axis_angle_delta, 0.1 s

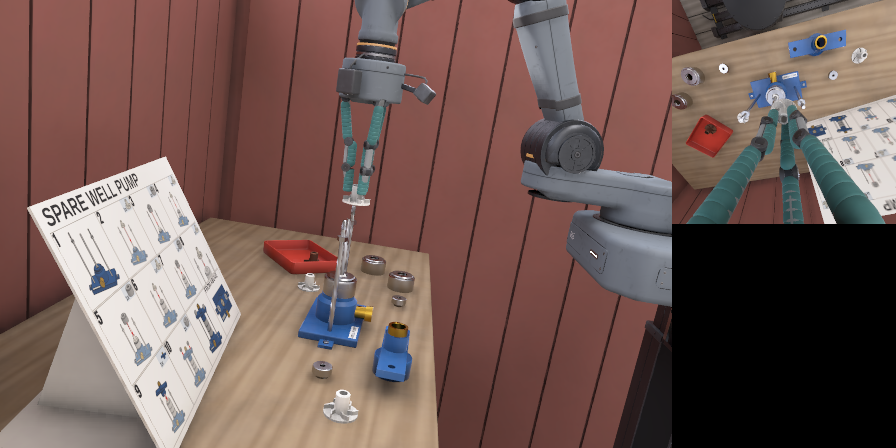R 540 82 261, -1 0 -100, -50 87 1, 17. Base. Camera 461 1018 410, 11 -97 -23, -98 -14 13

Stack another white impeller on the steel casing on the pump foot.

position: 0.8 -2.3 -1.4; rotation: -0.56 -0.83 0.04 0.2; gripper: 1.3
